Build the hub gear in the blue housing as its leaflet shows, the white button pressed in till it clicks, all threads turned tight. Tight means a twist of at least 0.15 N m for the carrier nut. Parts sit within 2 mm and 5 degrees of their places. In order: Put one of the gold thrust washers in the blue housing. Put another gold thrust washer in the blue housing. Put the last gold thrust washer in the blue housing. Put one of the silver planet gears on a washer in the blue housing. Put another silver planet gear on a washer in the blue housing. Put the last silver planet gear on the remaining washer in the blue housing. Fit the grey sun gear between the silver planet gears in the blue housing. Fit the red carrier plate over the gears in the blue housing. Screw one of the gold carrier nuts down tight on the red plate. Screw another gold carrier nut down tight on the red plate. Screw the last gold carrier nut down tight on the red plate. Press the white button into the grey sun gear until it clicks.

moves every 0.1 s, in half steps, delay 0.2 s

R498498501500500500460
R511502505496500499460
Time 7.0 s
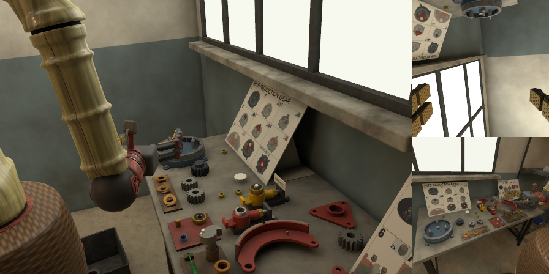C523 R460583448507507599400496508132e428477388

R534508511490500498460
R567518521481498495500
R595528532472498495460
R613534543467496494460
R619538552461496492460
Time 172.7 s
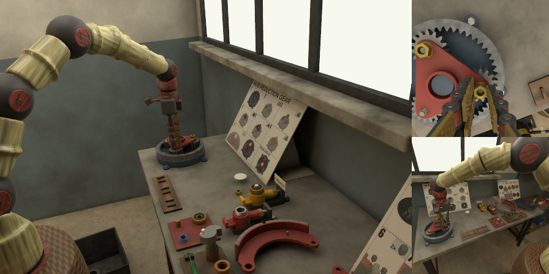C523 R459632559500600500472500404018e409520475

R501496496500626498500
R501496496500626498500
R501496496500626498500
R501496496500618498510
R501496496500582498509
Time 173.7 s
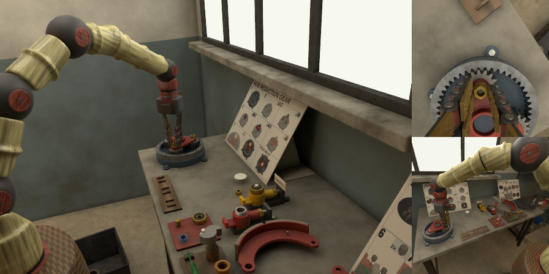C523 R459632558500600501405500530027e409520475

hold
hold
hold
R499492496500452500500
R499488496500404500500
R500486498500378500500
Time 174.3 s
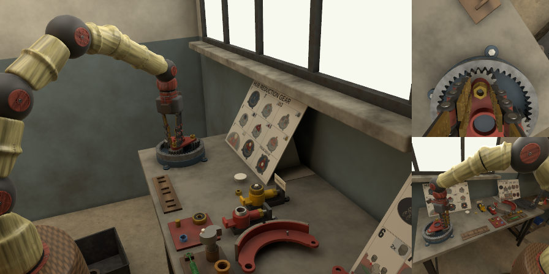C523 R459632559501600501404501528027e409520475

R500488498500376502500
R499490498500374502500
R499494496500374500500
R499496496500374500500
R499496496500376500500
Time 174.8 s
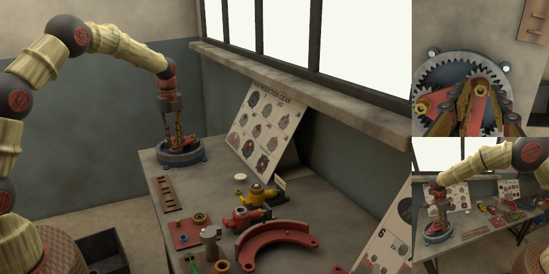C523 R459630559500600501428501431027e409519474

R500496498500376502500
R500496498500376500500
R500496498500374500500
R499496496500374500500
R499496496500374500500
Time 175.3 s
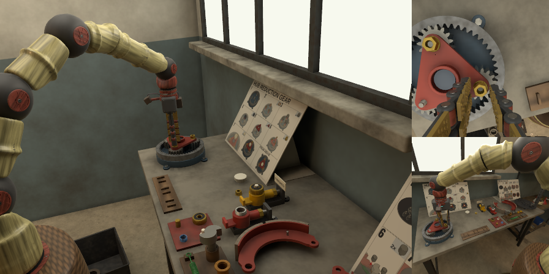C523 R459630559501600501527501404027e409519474

R499496498500376500500
R500496498500376500500
R500496498500376500500
R501496496500374500500
R499496498498374500500
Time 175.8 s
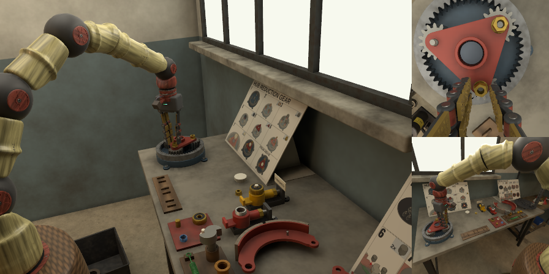C523 R459630559501600501598500479027e409519474

R499496498498374500500
R499498498500376500500
R501500496500376502500
R501502496500376502500
R500504498500374500500
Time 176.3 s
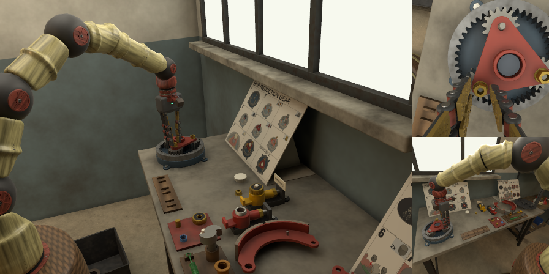C523 R459630559501600501564499577027e409519474

R499506498500382500481
R499502498500416500500
R499500498500458500500
R500496498502486500500
R499496496
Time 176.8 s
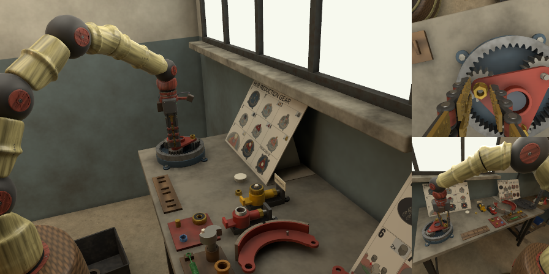C523 R459632559501600500479500598027e409520475

hold
hold
hold
R500494498500500500500
hold
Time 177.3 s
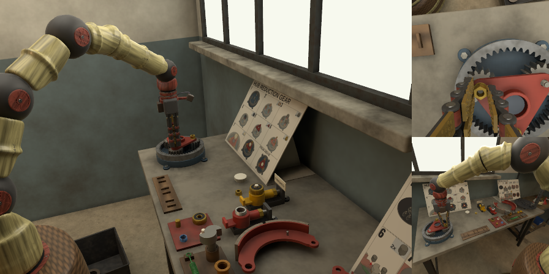C523 R459632558500600501476500597018e409520475

hold
R499496498500548500500
R499496498500596498500
R499496498500624498500
R500496498500624500500
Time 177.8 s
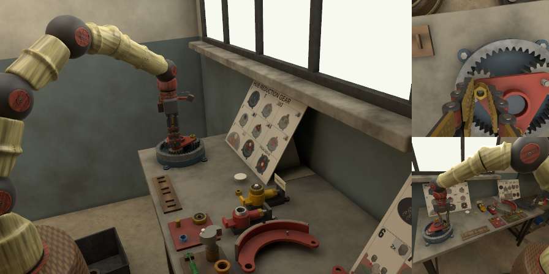C523 R459632559500600501496499600018e409520475

R500496498500626500500
R500496498500626498500
R499496498500626498500
R499496498500624498500
R499496498500624498500
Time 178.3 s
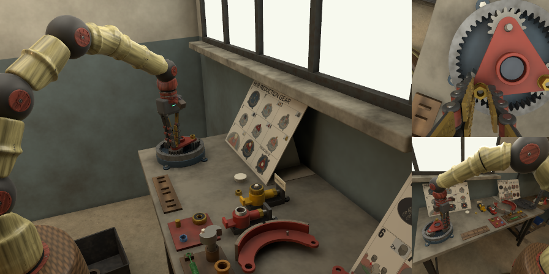C523 R459632559500600500587500550018e409520475

R499496496500626498500
R499496496500626498500
R499496496500626498500
R499496498500624498500
R499496498500624498500
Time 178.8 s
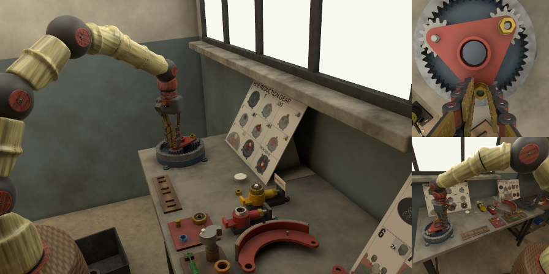C523 R459632559500600500585500447018e409520475

R499496498500626498500
R499496498500626498500
R499496498500626498500
R499496498500624498500
R499496498500624498500
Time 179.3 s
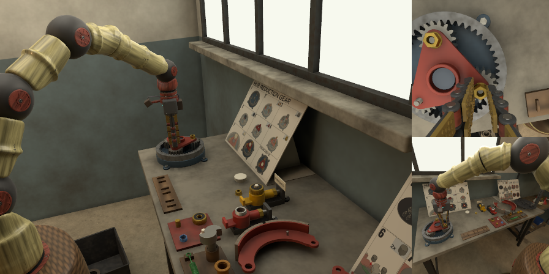C523 R459632559501600500493500400018e409520475

R499496498500626498500
R499496498500626498500
R499496498502626499500
R499496498502624499500
R499496498500618498510
